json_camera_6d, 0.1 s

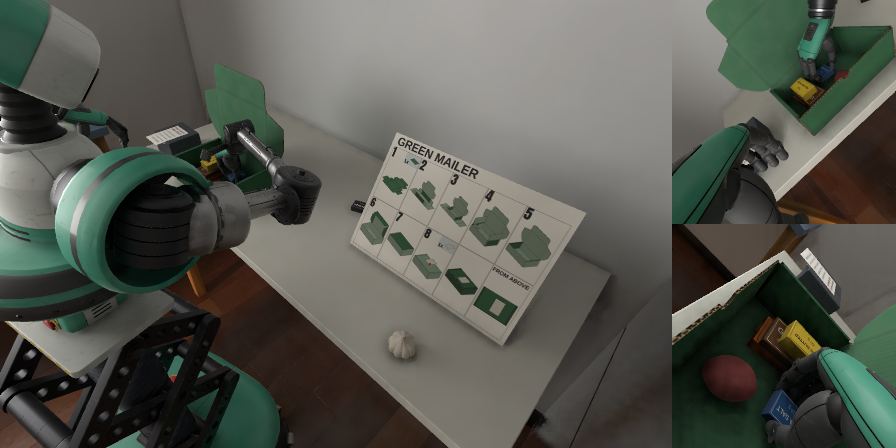R -319 -147 1143, 9 68 73, -72 -46 52, 30, tips 15 25 124, 21 71 125, 4 69 126, -12 66 122, -28 66 109. L -643 -214 1045, 5 72 69, -82 43 -39, 62, tips 15 -8 124, 21 -85 126, 4 -85 125, -13 -86 121, -27 -87 110. Base. Camera 1477, 1 -75 -66
{"right": {"position": [-0.319, -0.147, 1.143], "rotation": [-0.687, 0.570, -0.450, -0.721, -0.462, 0.516], "gripper": 0.030, "thumb": [0.015, 0.025, 0.124], "index": [0.021, 0.071, 0.125], "middle": [0.004, 0.069, 0.126], "ring": [-0.012, 0.066, 0.122], "little": [-0.028, 0.066, 0.109]}, "left": {"position": [-0.643, -0.214, 1.045], "rotation": [0.574, 0.549, -0.607, -0.817, 0.426, -0.388], "gripper": 0.062, "thumb": [0.015, -0.008, 0.124], "index": [0.021, -0.085, 0.126], "middle": [0.004, -0.085, 0.125], "ring": [-0.013, -0.086, 0.121], "little": [-0.027, -0.087, 0.110]}, "base": [0.000, 0.000, 0.000]}

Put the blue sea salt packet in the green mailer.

{"right": {"position": [-0.318, -0.138, 1.151], "rotation": [-0.686, 0.574, -0.446, -0.722, -0.464, 0.514], "gripper": 0.015, "thumb": [0.015, 0.039, 0.121], "index": [0.021, 0.066, 0.124], "middle": [0.004, 0.062, 0.124], "ring": [-0.013, 0.063, 0.121], "little": [-0.028, 0.067, 0.109]}, "left": {"position": [-0.643, -0.214, 1.045], "rotation": [0.574, 0.549, -0.608, -0.817, 0.427, -0.387], "gripper": 0.062, "thumb": [0.015, -0.008, 0.124], "index": [0.021, -0.086, 0.125], "middle": [0.004, -0.085, 0.125], "ring": [-0.013, -0.086, 0.121], "little": [-0.028, -0.090, 0.109]}, "base": [0.000, 0.000, 0.000]}
